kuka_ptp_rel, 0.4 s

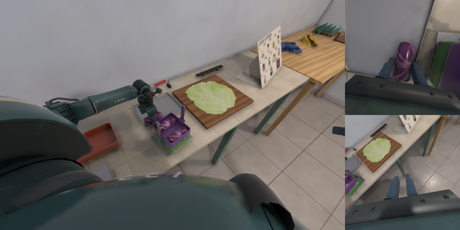R joints 35 70 -29 124 -117 64 24, 490 -274 303, 65 27 -71, 38 -93 0, 18. L joints 35 49 -48 80 -120 73 -11, 489 352 26, 11 -7 -99, -51 -86 0, 47. Torso joints 444. Base. Head 27 49. Camera 99 35 609, 59 29 -75, 45 -89 0

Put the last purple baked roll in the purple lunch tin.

L: PTP_REL {A1 0.15, A2 -0.11, A3 -0.12, A4 -0.11, A5 -0.20, A6 0.19, A7 0.08}
L: GRIP(40.0)
